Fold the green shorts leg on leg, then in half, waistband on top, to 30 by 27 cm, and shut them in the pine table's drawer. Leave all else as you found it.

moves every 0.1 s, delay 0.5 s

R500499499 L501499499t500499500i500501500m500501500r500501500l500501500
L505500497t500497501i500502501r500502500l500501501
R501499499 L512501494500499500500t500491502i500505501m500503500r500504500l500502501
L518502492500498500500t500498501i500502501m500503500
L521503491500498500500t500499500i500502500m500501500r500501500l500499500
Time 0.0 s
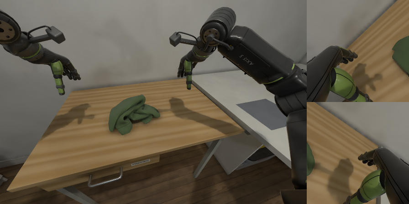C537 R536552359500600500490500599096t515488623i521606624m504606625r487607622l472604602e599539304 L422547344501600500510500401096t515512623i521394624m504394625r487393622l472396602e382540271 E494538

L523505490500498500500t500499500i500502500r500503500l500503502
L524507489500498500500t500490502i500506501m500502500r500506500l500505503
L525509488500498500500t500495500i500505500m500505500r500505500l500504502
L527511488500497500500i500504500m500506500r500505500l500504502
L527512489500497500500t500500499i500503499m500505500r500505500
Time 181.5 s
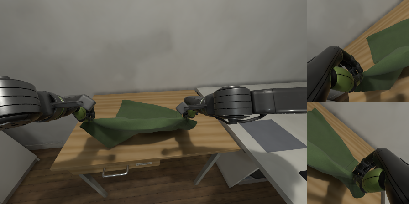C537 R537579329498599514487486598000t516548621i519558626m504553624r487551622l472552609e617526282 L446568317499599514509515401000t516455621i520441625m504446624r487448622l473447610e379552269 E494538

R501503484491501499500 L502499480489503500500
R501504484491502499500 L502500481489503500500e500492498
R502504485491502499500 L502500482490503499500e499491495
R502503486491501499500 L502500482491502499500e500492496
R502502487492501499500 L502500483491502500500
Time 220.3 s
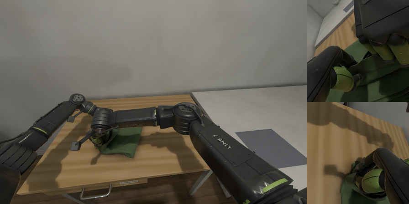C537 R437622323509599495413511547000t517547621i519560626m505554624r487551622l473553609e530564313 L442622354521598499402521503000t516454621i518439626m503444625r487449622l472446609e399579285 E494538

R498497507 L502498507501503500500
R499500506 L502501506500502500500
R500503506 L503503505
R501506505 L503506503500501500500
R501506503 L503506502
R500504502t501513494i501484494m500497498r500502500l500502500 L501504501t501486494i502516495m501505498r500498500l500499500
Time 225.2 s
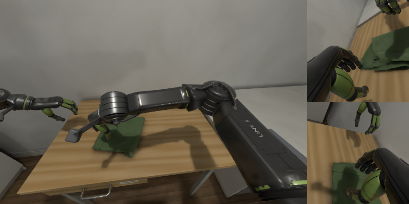C537 R454589316493600506419491558049t515515624i521579625m504579625r487579622l473581610e554546318 L395592345529594518419534452049t515485624i521421625m504421625r488421622l473418609e374568255 E494538

E475508
E446517
E413528
E383537
E361544
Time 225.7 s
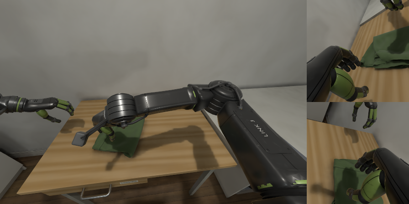C537 R456589315493600505419492558050t515514624i521579625m504579625r487580622l473581610e554546318 L394592344529594518420534451049t515485624i521421625m504421625r488420622l473418609e374568254 E494538

E347549
E344550
E350548
R501499500 E366543
E390535
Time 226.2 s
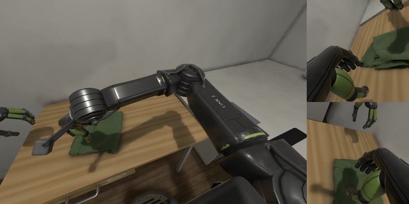C544 R427587293492600502403492523050t515514624i521579625m504579625r487580622l473581610e517544333 L359589296520594528444534425049t515485624i521421625m504421625r488420622l473418609e374565206 E472545

E422525
hold
hold
hold
hold
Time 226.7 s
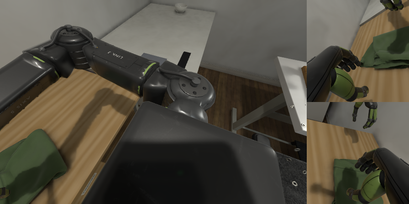C558 R404583230493600496412492453050t515514624i521579625m504579625r487580622l473581610e445540320 L352585188496594534508534406049t515485624i521421625m504421625r488420622l473418609e423561130 E430558

hold
hold
hold
E502500
E516498
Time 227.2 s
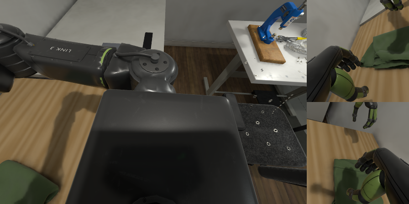C563 R408581206494600494428492431050t515514624i521579625m504579625r487580622l473581610e423538303 L370584151487594532533534412049t515485624i521421625m504421625r488420622l473418609e454560114 E414563

E540496
E570493
E600490
E626487
E646484
E659483
E665483
E664483
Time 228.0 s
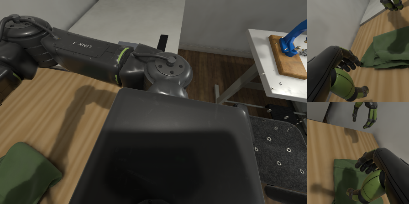C561 R404582229493600496413492451050t515514624i521579625m504579625r487580622l473581610e442539320 L353584185496594534511534407049t515485624i521421625m504421625r488420622l473418609e426560129 E428562

E655484
E639485
E616488
E587491
E555494
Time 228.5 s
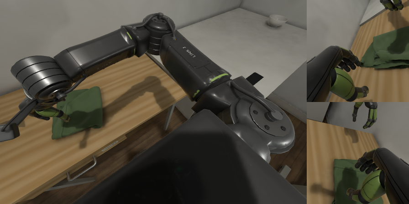C556 R432583302492600503405492531050t515514624i521579625m504579625r487580622l473581610e524540334 L364585310522594526438534429049t515485624i521421625m504421625r488420622l473418609e372561219 E476557

hold
hold
hold
hold
hold
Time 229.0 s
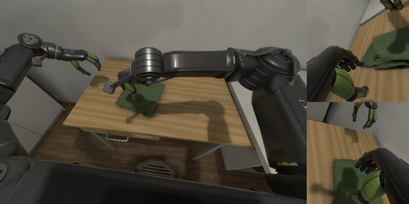C553 R482584329495600507439492579050t515514624i521579625m504579625r487580622l473581610e577541303 L432586373533594509409534476049t515485624i521421625m504421625r488420622l473418609e387562293 E510553

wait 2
R501496499 L501495499e500494501
R501489499e499491500 L501488499e500487501
R501480499e499483500 L501479499e500481501
R501474498e499478500 L501474498e501480501
R501474499e499477500 L501473498e501478501
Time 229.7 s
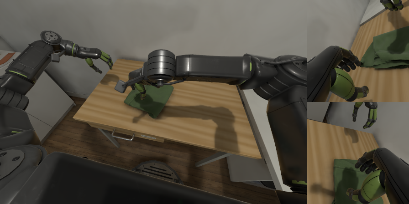C552 R486584329495600507442492581050t515514624i521579625m504579625r487580622l473581610e580541300 L437587376533594508408534480049t515485624i521421625m504421625r488420622l473418609e389563298 E513553

R501476499e499478500 L501476499e501478501
R501479499e499480500 L500480499e501480501
R500481499e499481501 L500481499e501481501
R500487498e499485501 L501486498e500482500
R501495498 L501494498e500492499
